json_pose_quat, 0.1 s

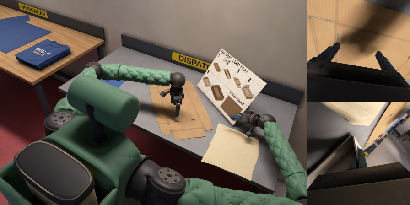R 844 -270 49, 27 85 -46, -72 49 49, 3. L 710 52 47, 0 0 -100, 73 68 0, 110. Base. Camera -299 -439 1054, 64 41 -65, 55 -83 2
{"right": {"position": [0.844, -0.270, 0.049], "rotation": [0.313, -0.286, 0.806, 0.414], "gripper": 0.003}, "left": {"position": [0.710, 0.052, 0.047], "rotation": [0.000, -0.397, -0.918, -0.003], "gripper": 0.110}, "base": [0.000, 0.000, 0.000]}

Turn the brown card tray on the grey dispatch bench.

{"right": {"position": [0.828, -0.269, 0.049], "rotation": [0.318, -0.287, 0.802, 0.417], "gripper": 0.000}, "left": {"position": [0.710, 0.053, 0.047]}, "base": [0.013, 0.000, 0.000]}
